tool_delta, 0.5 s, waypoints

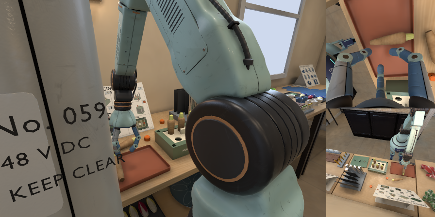R -152 341 508, -5 98 -19, 24 19 95, 48, tips 0 -32 147, 28 16 146, -28 16 147. Base. Camera 449, 0 34 94, 100 0 0

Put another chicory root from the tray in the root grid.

R482461534508484432501t500500499i501500500m500500499 B500500500
